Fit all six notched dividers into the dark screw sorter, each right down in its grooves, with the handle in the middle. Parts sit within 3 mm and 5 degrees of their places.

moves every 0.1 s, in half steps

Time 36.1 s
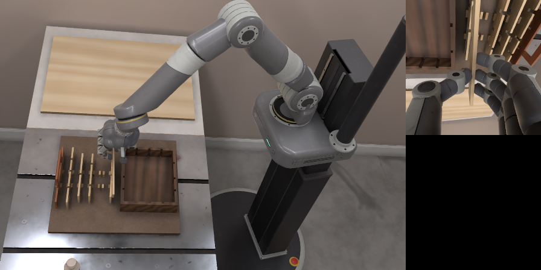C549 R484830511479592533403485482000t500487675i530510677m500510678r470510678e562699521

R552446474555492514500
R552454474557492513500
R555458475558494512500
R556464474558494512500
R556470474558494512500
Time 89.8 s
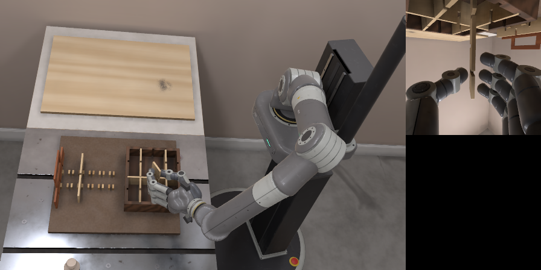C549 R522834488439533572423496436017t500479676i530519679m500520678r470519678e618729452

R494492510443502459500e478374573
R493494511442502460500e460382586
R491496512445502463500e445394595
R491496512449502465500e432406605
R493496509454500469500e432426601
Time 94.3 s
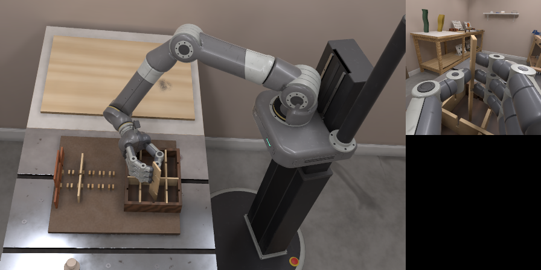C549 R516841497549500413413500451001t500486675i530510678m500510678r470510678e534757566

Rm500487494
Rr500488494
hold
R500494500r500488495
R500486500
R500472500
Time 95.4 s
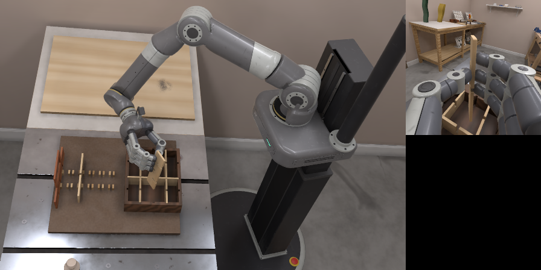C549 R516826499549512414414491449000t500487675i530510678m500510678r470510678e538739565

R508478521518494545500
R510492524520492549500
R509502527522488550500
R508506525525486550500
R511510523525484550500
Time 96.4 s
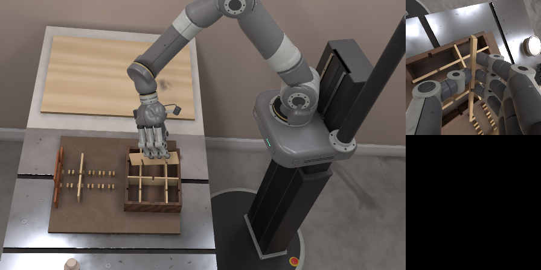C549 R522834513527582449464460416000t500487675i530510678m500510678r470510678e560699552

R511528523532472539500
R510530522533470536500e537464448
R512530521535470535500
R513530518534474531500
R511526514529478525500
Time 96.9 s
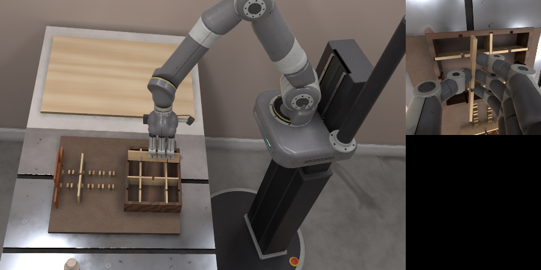C549 R524841519509597478496479402000t500487675i530510678m500510678r470510678e569690540

R507524512522482517500
R502518508513490511500
R504512502508496505500
hold
hold
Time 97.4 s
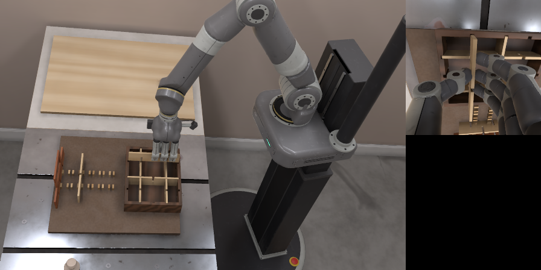C549 R525846521501599490506490401000t500487675i530510678m500510678r470510678e570689534

hold
R500502500
R499508498498500501500
R499510498
R500510500
R500510500
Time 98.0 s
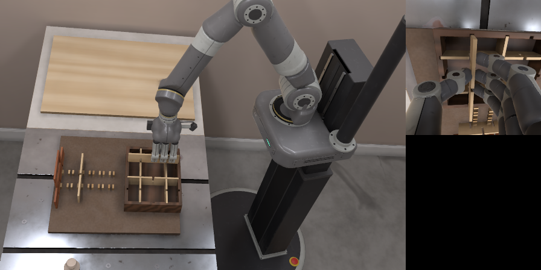C549 R525847521500599489506489401000t500487675i530510678m500510678r470510678e569691535

R500510500
R500510500
R500510500
R500510500
R500510500
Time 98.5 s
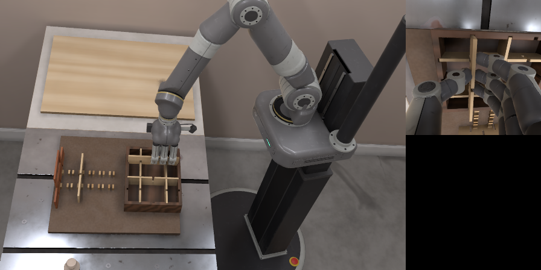C549 R525850521500599489506489401000t500487675i530510678m500510678r470510678e566692535

R500510500
R500510500
R500510500
R500510500
R500510500
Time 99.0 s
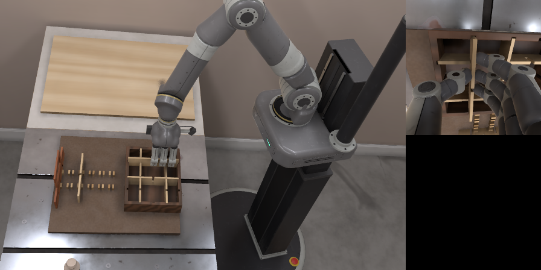C549 R525853521500599489506489401000t500487675i530510678m500510678r470510678e564694535

R500510500
R500512500
R500510500
R500510500
R500510500
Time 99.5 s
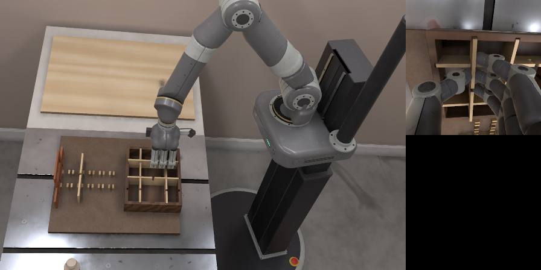C549 R525856521500599489506489401000t500487675i530510678m500510678r470510678e562696535

R500510500
R500510500
R500508500t500523488i500486494
hold
hold
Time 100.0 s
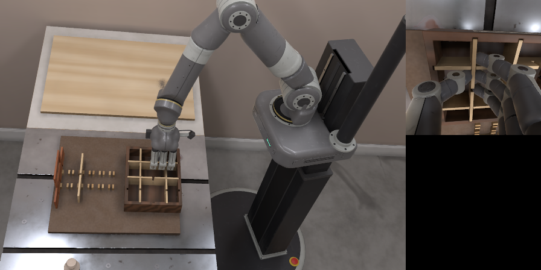C549 R525858521500599489506489401000t500487675i530510678m500510678r470510678e560698535

R501502502499500498500t500512494i500493497m500494497r500494497
Rt500500501i500499500m500499500r500499500
Rt500498500i500501500m500501500r500501500
R502502499t500497500i500503500m500503500r500503500
Rt500497500i500504500m500504500r500504500
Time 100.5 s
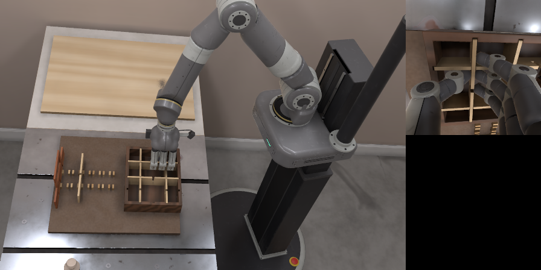C549 R525859521501599489506489401005t500484676i530512678m500512678r470512678e560698536

Rt500498500m500503500
Ri500502500r500502500
Ri500502500m500502500r500502500
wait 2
R500498500
R500496500
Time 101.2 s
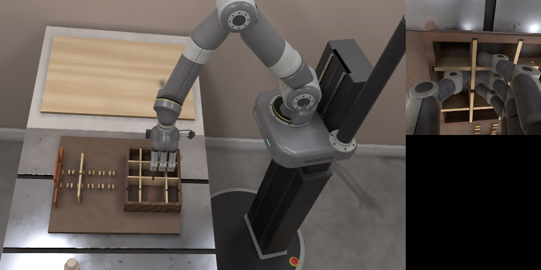C549 R525858521501599489506489401010t500482676i530516678m500516678r470516678e560698536

R500490500
R500480500
R493472500500504500500
R481470495500512500500
R462474490500526500500
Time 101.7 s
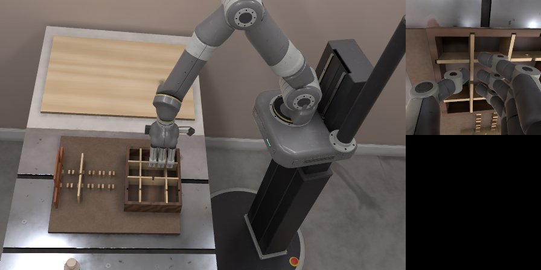C549 R523853521500599489502489401010t500482676i530516678m500516678r470516678e564694535

R441480483502540499500
R422488479502550499500e488518449
R408496473502558499500e479530441
R402500472500564500500e474538441
R400500473500566500500
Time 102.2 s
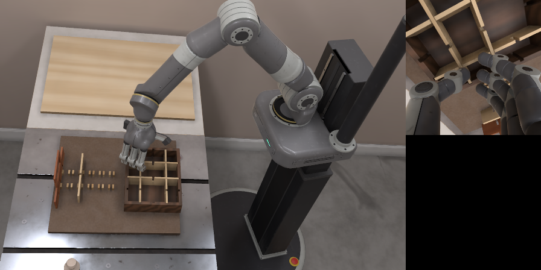C549 R501850514497599490454490412010t500482676i530516678m500516678r470516678e560700522

R401500475501564502500
R400500473503564501500
R400500473501566502500
R400500473501566502500
R407500476501562502500
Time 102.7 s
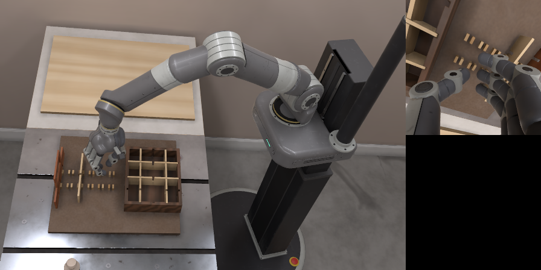C549 R473850507493600495410491456010t500482676i530516678m500516678r470516678e553716506

R412504477501556502500
R429510482501544502500
R451516487499532503500
R473518493499520503500
R490514499
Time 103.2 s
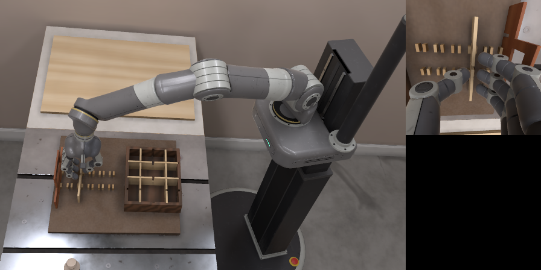C549 R457853502492600499401492493010t500482676i530516678m500516678r470516678e547732499

R497510499
hold
hold
hold
R501504502
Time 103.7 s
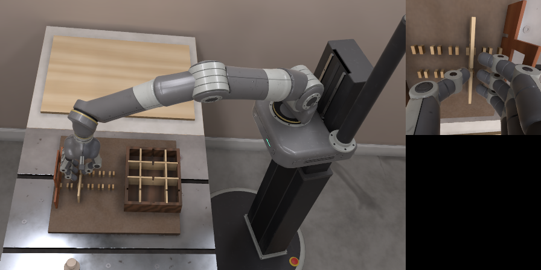C549 R456854502491600499401491493010t500482676i530516678m500516678r470516678e546733499

R501508502
R501516502
R501520502
R501522502
R500518500t500504500i500496500m500496500r500496500
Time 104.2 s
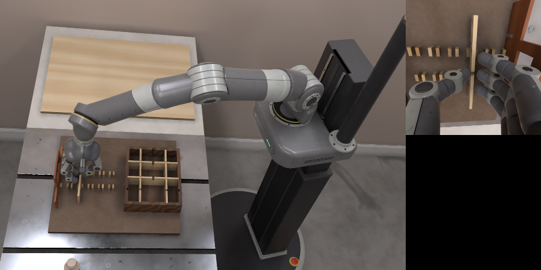C549 R456858503491600499401491493010t500482676i530516678m500516678r470516678e545735499

R500512500t500505500i500495500m500495500r500495500
R500508500t500505500i500495500m500495500
Rt500505500i500495500m500495500r500495500
Rt500500499i500499500m500498500r500499500
Rt500509496i500495498m500495498r500496498
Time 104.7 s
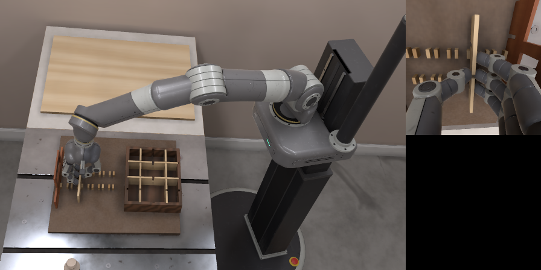C549 R456860502491600499401491493002t500486677i530512679m500511679r470512678e545736499

Rt500519491i500491496m500491496r500491496
Rt500526486i500487494m500487494r500487494
hold
Rt500524487i500486494m500487494
hold
hold
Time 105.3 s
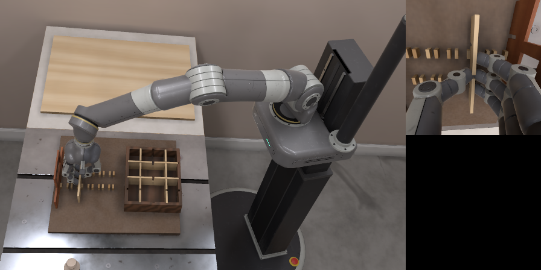C549 R456861502491600499401491493000t500488675i530510678m500510678r470511678e545737499

R500496500
R500488500e505496492
R500474500
R502462499
R507450500500496500500
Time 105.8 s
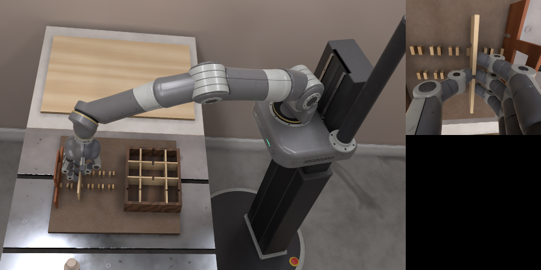C549 R457854502491600499401491492000t500488675i530510678m500510678r470511678e546734498

R513442499500490500500
R532448495500478500500
R550462491500464500500
R569478487500452500500
R582490486499442498500
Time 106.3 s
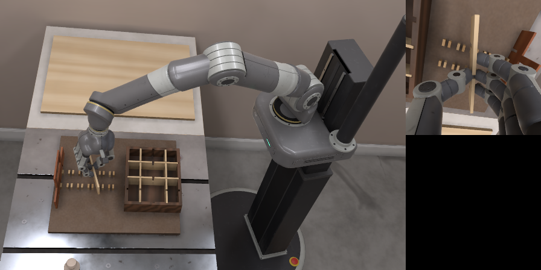C549 R470844500491599496408490461000t500488675i530510678m500510678r470511678e554717501

R590496487499436498500
R590498487500436500500
R591500486499436498500
R591500486499436498500e528458528
R590500484499436498500
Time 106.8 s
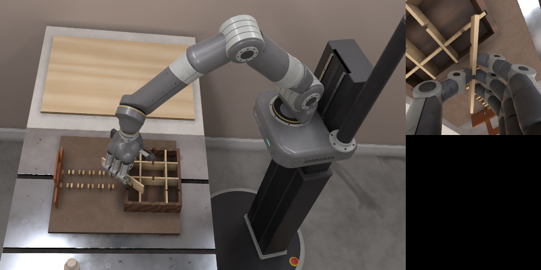C549 R495843496495599490448489415000t500488675i530510678m500510678r470511678e563702509

R590500484500436500500
R587502486500438500500
R582504486499442498500
R567506488499452498500
R549508492499464498500
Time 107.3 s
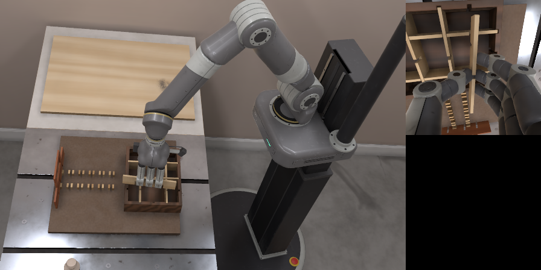C549 R517844492500599488499488401000t500488675i530510678m500510678r470511678e569694516

R529508494499478498500
R512508497500490500500
R504504500
hold
R500500500
hold
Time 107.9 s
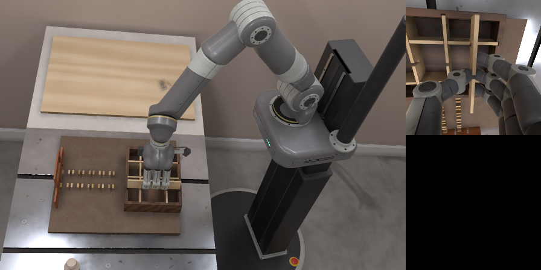C549 R520846492501599488506488401000t500488675i530510678m500510678r470511678e569693517

hold
R500504500499500498500
R502508499497500499500
R500510500
R500510500
